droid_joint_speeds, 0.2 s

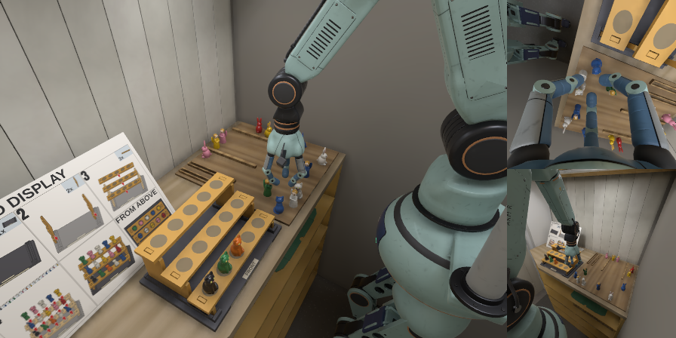R joints -12 16 128 0 33 22, 352 83 143, -4 1 -100, 98 -18 -4, 27, tips 0 -22 147, 19 11 146, -19 11 146. Torso joints 309. Base. Camera 118 630 643, 40 -67 -62, -86 -51 0

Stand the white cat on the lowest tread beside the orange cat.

[0.58, -0.03, 0.30, 0.00, -0.37, -0.16, 0.81, 0.000, 0.000, 0.000, 0.000, 0.000, 0.000, 0.000, 0.000, 0.000, 0.000, 0.000, 0.000, 0.00]
